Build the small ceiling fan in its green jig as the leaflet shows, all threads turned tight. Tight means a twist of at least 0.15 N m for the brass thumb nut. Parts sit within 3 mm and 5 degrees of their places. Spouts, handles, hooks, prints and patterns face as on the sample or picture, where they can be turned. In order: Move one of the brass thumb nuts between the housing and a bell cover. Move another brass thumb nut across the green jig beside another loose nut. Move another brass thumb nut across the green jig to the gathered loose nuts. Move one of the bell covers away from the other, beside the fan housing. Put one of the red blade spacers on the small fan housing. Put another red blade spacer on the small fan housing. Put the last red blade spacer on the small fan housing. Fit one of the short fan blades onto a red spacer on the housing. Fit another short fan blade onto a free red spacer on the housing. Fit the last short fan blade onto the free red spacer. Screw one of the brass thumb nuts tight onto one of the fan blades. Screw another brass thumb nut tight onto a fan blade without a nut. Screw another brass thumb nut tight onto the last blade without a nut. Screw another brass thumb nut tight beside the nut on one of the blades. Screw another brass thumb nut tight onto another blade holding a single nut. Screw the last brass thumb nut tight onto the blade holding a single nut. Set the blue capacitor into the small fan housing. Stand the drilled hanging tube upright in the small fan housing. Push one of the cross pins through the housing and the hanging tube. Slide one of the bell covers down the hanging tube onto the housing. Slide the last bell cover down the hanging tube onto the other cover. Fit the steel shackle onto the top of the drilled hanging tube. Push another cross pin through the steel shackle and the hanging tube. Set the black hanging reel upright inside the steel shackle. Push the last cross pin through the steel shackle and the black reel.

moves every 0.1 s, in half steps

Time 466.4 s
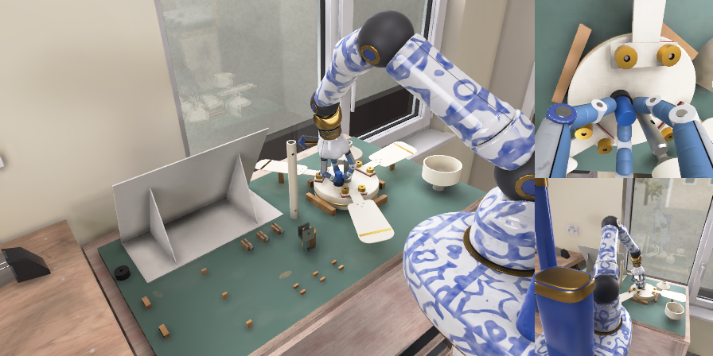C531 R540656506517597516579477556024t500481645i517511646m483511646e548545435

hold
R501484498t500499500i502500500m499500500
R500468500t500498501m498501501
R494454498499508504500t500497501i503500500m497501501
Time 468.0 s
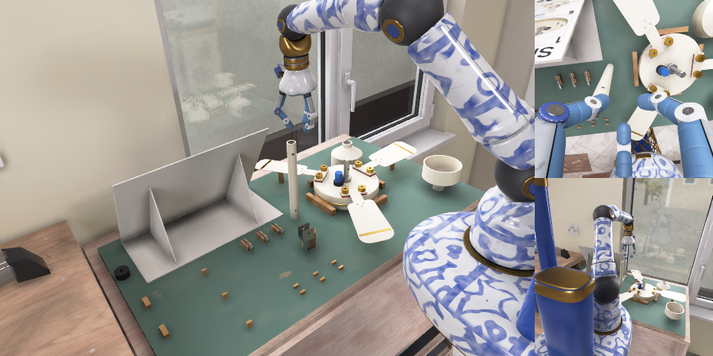C531 R511606491502600503600498496038t500473646i523513646m477513647e554533422

R461482468496522505500
R473498476496518505500
R484510485496514505500
R492518493
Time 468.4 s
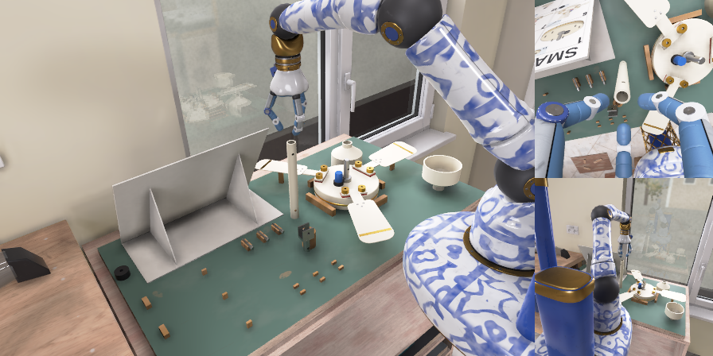C531 R506606487499600501599501485039t500472646i524513646m476514647e553533420

R498520499
R500514500
hold
hold
hold
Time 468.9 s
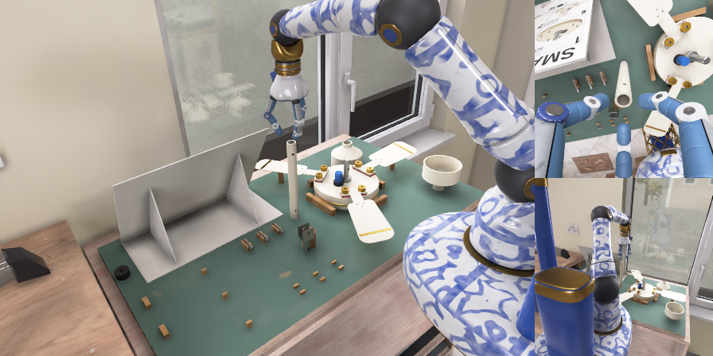C531 R506609486499600501599501484039t500472646i524513646m476514647e552534420

R500514500
R500528500501502498500
R498536499
R500538500
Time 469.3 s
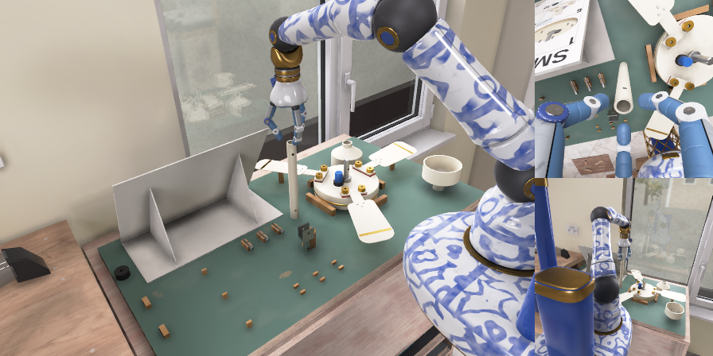C531 R506613486500600501599500483039t500472646i524513646m476514647e551535420

R500532500
R502522501
R500512500
hold
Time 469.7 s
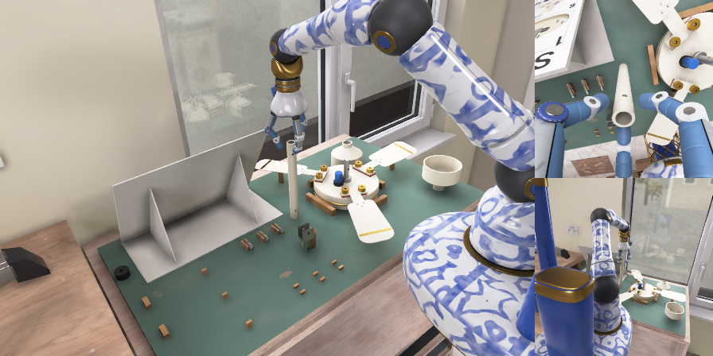C531 R506619486500600501599500483039t500472646i524513646m476514647e549536420

hold
Rt500502500i498499500m502499500
Rt500507500i493496500m507496500
Rt500511500i490495500m510494500
Rt500511500i490495500m510494500
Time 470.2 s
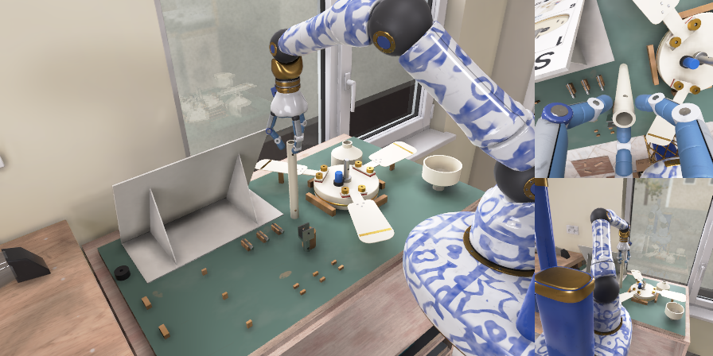C531 R506619486500600501599500483031t500476646i520512646m480512647e549536420

Rt500502499i497498498m504498498
Rt500506497i491495495m510495495
Rt500511494i485491491m516491490
Rt500514493i482490490m518490489
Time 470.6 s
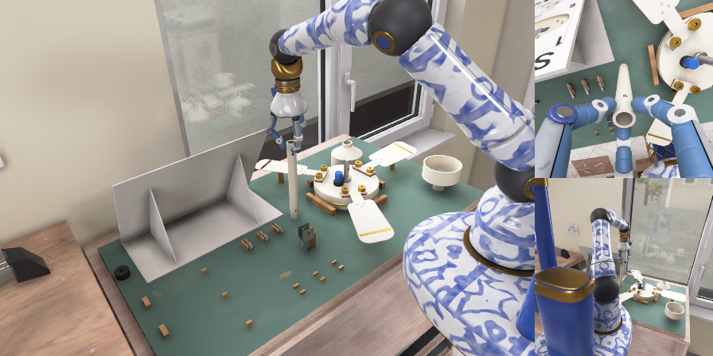C531 R506619486500600501599500483019t500482646i516508646m485509646e549536420

hold
hold
hold
hold
R502496501
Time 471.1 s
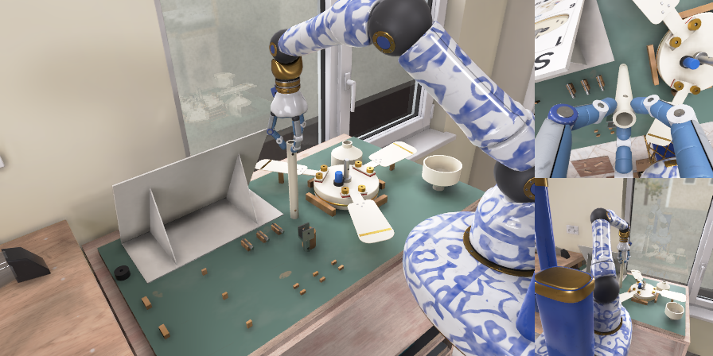C531 R506619486500600501599500483019t500482645i515508645m485508646e549536420

hold
hold
hold
R500480500
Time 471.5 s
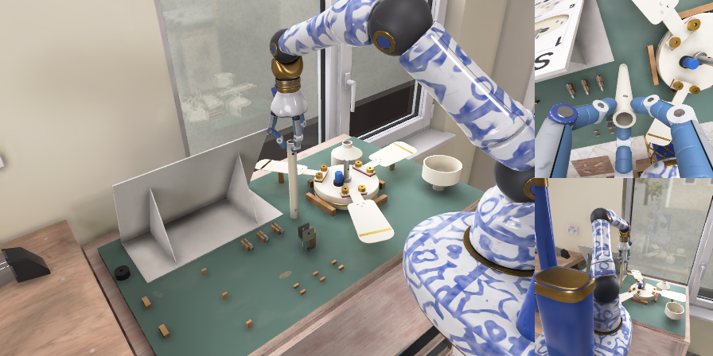C531 R506619487500600501599500483019t500482645i515508645m485508646e550536420

R500462500
R500444500
R504432501498498499500
R521428512498492499500
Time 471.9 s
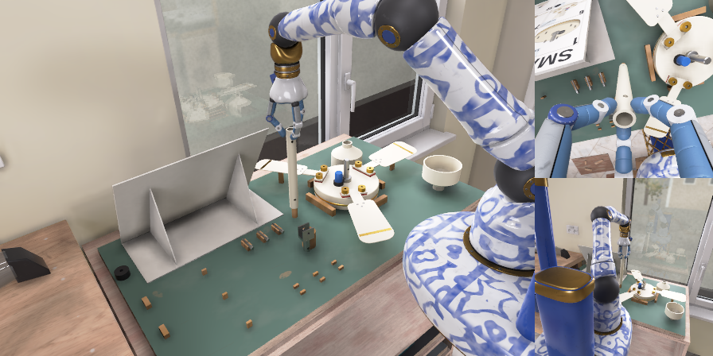C531 R506610487500600501599500483019t500482645i515508645m485508646e552534420

R540430524500486500500
R561438537500482500500
R576448542500480500500
R581456546500480500500
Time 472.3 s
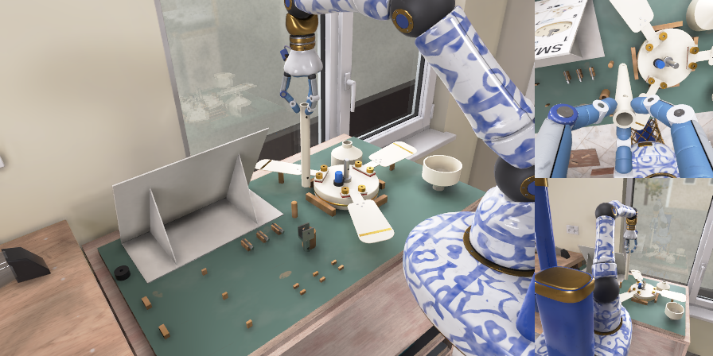C531 R516596492500600501600500494019t500482645i515508646m485508646e559530423

R582458549500480500500
R576462547500482500500
R573466544501482498500
R566470539501484498500
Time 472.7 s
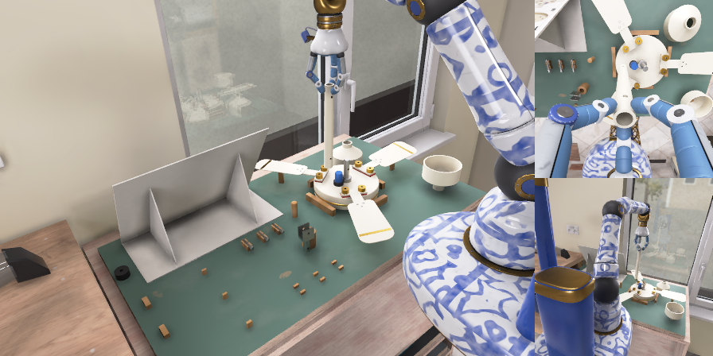C531 R535587503500600501599500510019t500482645i515508646m485508646e566527428

R560476534500484500500
R550486530500484500500
R542494525501486498500
R527506515501492498500
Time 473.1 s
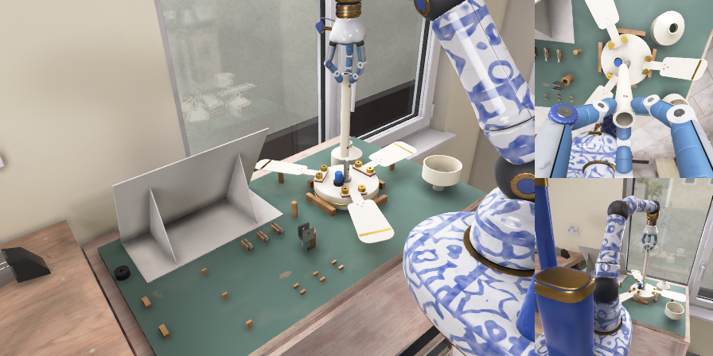C531 R546584510500600501598500521019t500482645i515508645m485508646e570527432

R509514504
R500512500
hold
hold
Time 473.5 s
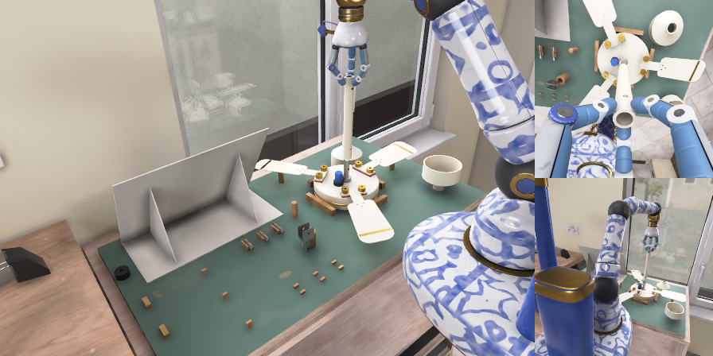C531 R547587511500600501597499523019t500482645i515508646m485508646e570527432

hold
R501498498502500501500
R501500498
R501502498502498501500e494500493
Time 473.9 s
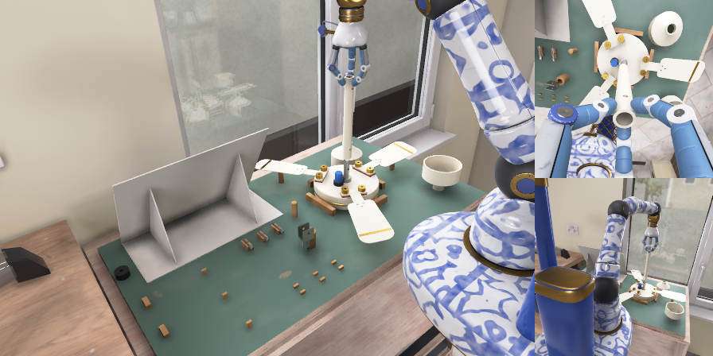C531 R547587511500600502597499523019t500482645i515508646m485508646e570526432

R500506500
R500508500
R500508500
R500508500
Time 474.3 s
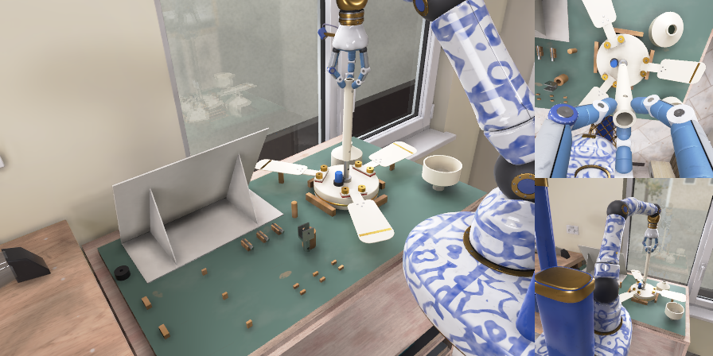C531 R547588511500600502597500523019t500482645i515508646m485508646e569527431

R500508500
R501508498
R501508498
R500506500
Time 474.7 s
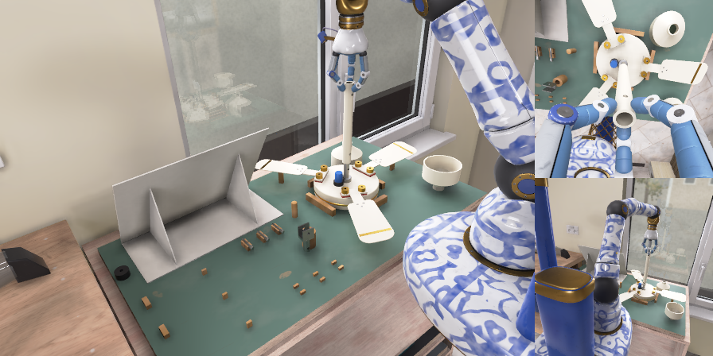C531 R547591510500600502597500523019t500482645i515508646m485508646e569527431

hold
hold
hold
R501508498
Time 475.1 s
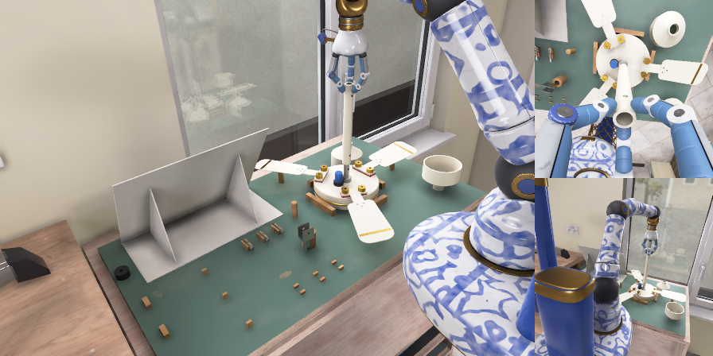C531 R547591511500600502597500523019t500482645i515508646m485508646e569527431

R501520498
R500526500
R500526500
R501528498
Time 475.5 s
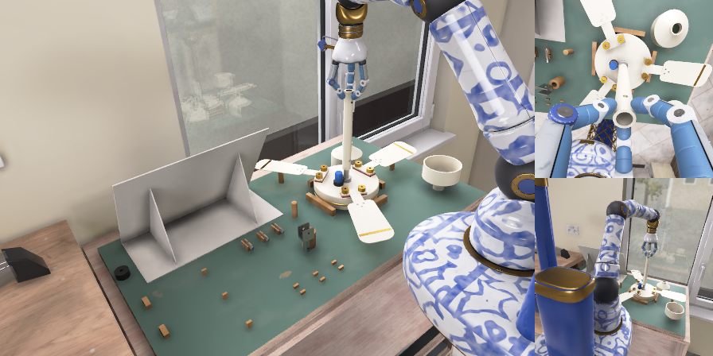C531 R547597511500600502597499523019t500482645i515508646m485508646e568527431

R500526500
R500522500
R500514500
R501506498i482492490m516490491
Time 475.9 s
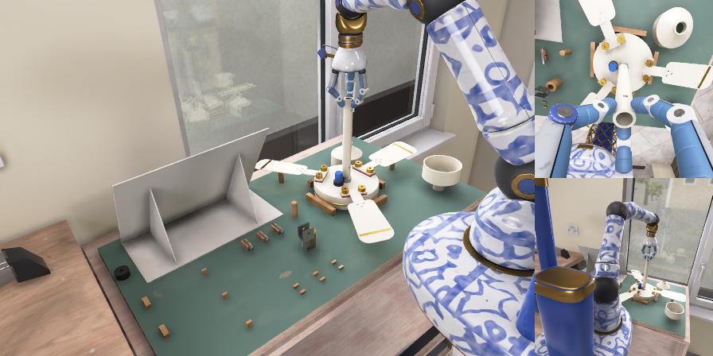C531 R547602511500600502597500523019t500482645i515508646m485508646e568528431

hold
hold
R502498501
hold
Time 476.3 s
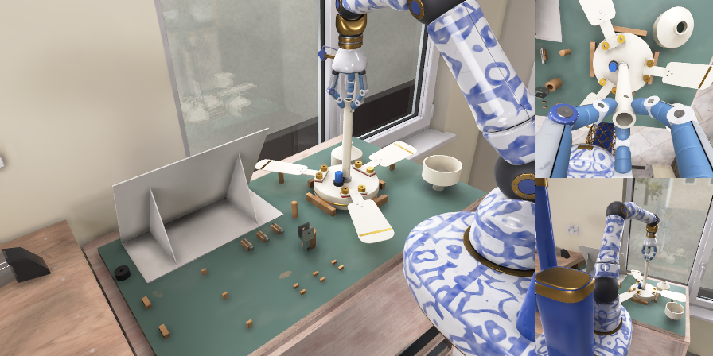C531 R547602510500600502597500523019t500483645i514509645m484507646e568528431

Ri484490490m518492490
hold
R500500500
hold
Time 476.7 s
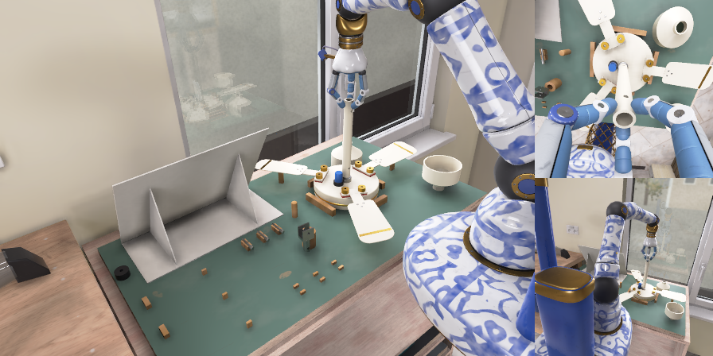C531 R547602511500600502597500523019t500483645i515509645m484508646e568528431

hold
hold
R500498500500498500500
R502498501500494500500
R502500501498494499500
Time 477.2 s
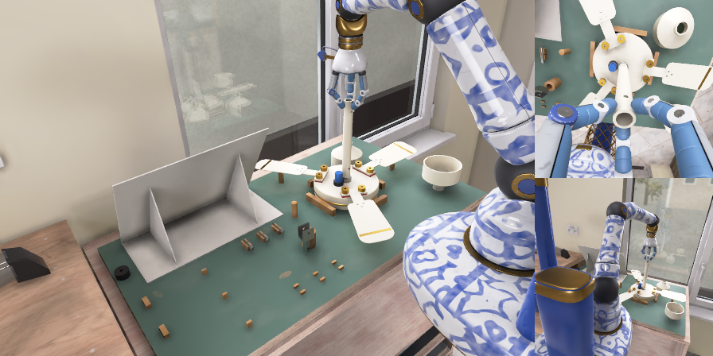C531 R547603511500600502597499525019t500483645i515509645m485508646e568528432

R502504501
R500506500
R501504498i484489490m518492490
R501502498
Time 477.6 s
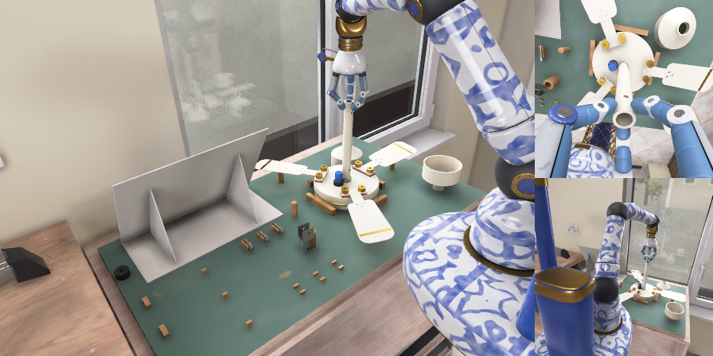C531 R547604511500600501596499526019t500483645i515509645m485508646e567528432

R500502500
R500498500
hold
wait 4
R500500500t500511495i485491492m516493492
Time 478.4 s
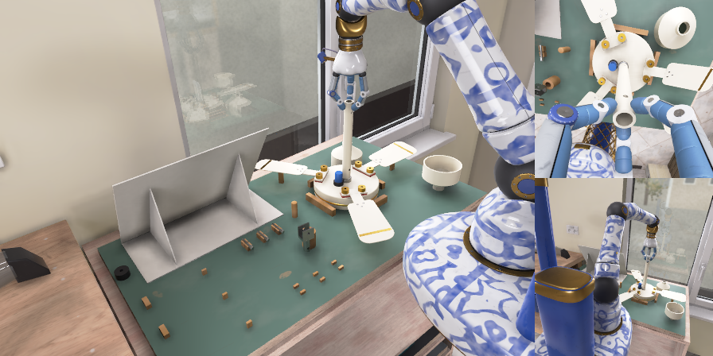C531 R547604511500600501596499526019t500482645i515508645m485508646e567528432

Rt500505498i493496497m508497497
Rt500499500i500500501m499500500
Rt500499500i501500500m499500500
Rt500498500i501501500m499501500
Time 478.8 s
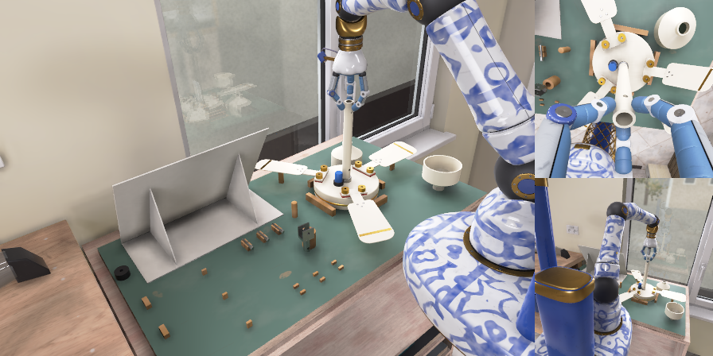C531 R547604511500600502596499526023t500480646i517510646m483509646e567528432

Ri502501499m499501499
Rt500498499i502501499m498502499
Rt500498500m498501500
Ri501501500
hold
Ri502501501m498501501
Rt500498501i502501501
Ri502501501m498502500
hold
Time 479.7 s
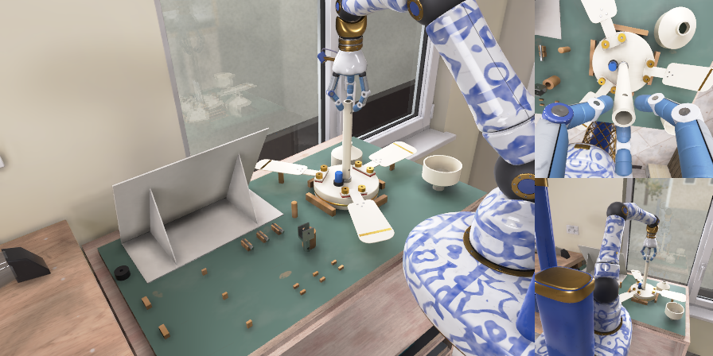C531 R547604511500600501596499526031t500477646i520511646m480511647e567528432

R500488500
R500472500i501501500
R496462499500494500500
R489462496502488501500
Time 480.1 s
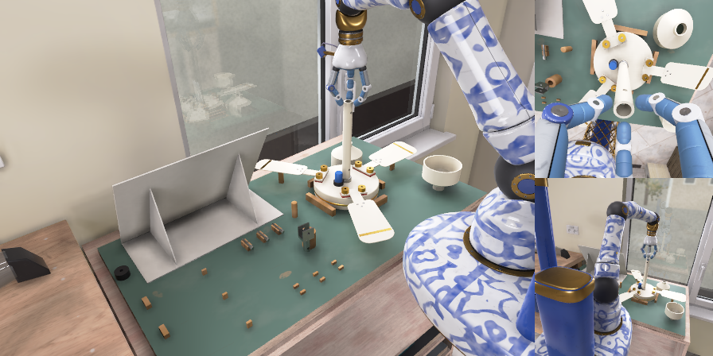C531 R547599511500600502596499528032t500476647i521512646m479512646e568528432

R475474488502478501500
R462490481502470501500
R453508473502464501500
R449524465502462501500
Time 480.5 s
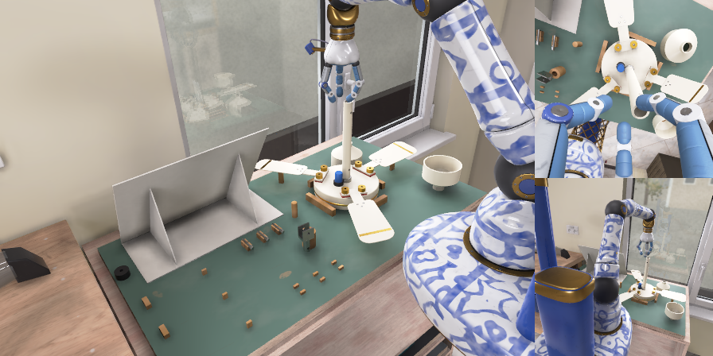C531 R539596507499600503588499547033t500476647i521512646m479512646e568526429

R451536460502464501500
R453546456502464501500
R454554454502464501500
R454558454502464501500
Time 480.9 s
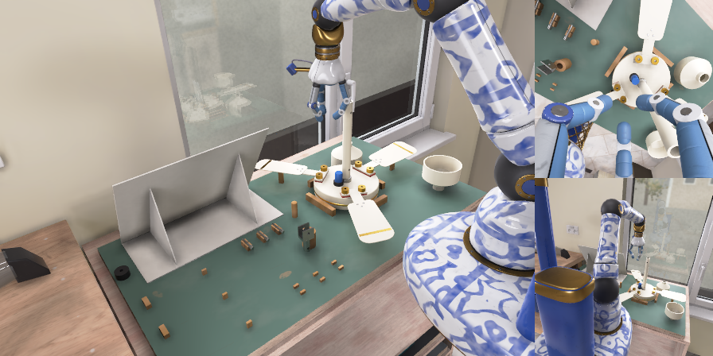C531 R530604499498600504575498566033t500476647i521512646m479512646e567526425

R454558454502464501500
R455558455502464501500
R458554458502468501500
R463550462502470501500
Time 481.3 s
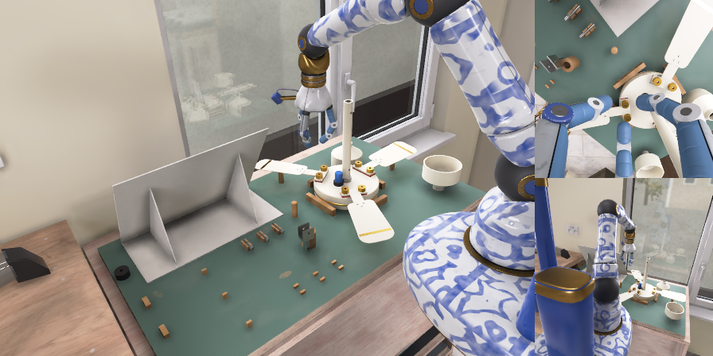C531 R519619488497600505552497585033t500476647i521512646m479512646e563527422

R469542469500476500500
R474536473500480500500
R479530477502482501500
R483526478502484501500
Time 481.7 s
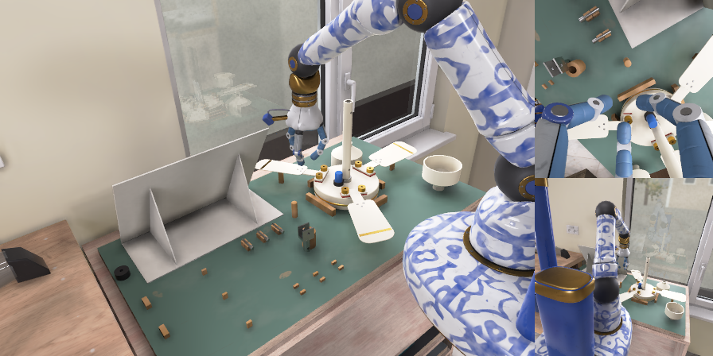C531 R514626483497600506539496592033t500476647i521512646m479512646e560528422

R488516487500490500500
hold
hold
hold
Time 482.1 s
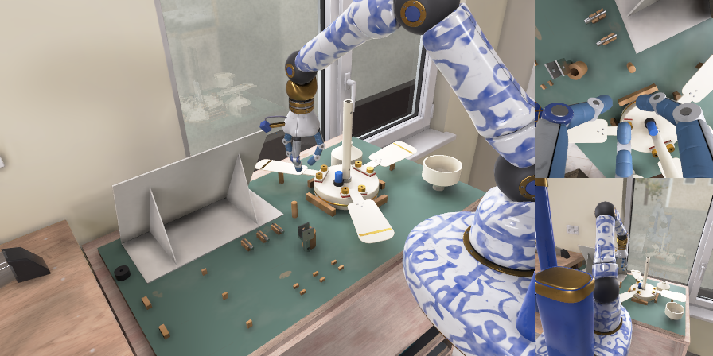C531 R511629481497600506533496594033t500476647i521512646m479512646e560529422

R500500500
Rt500495502i504502502m496502502
Rt500479505i518510505m482510505
Rt500462504i535520504m465520504
Rt500451499i539523500m458524499
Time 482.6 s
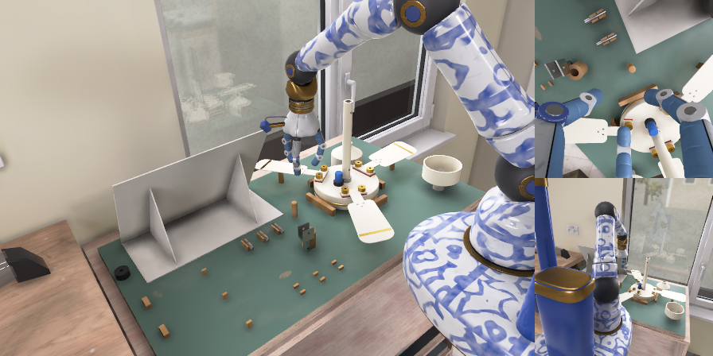C531 R511629481496600506534496594055t500464650i531518650m470518650e559529422

Rt500462495i534520495m466520495
hold
Rt500491497m491505497
hold
